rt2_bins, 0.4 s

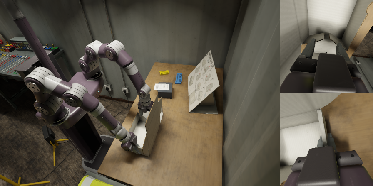R 482 -145 31, 49 -2 -87, -1 -100 1, 13. L 470 87 87, 0 0 -100, -100 4 0, 71. Base. Camera 755 -542 928, -33 66 -67, 93 33 -13

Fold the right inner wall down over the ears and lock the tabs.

0 128 128 124 128 128 128 228 128 128 128 128 128 128 60 128 128 128
